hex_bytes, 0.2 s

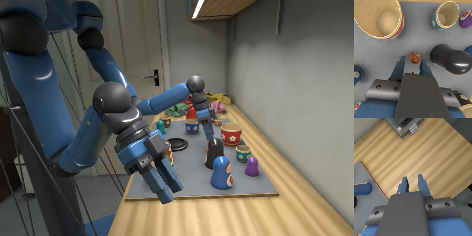R -29 275 351, 50 81 -30, -52 0 -85, 28. L 122 359 819, 25 97 -4, -19 0 -98, 41. Base. Camera 449, -2 32 95, 100 6 0

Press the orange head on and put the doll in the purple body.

800800800800800800B487F185380F800800800905800800800
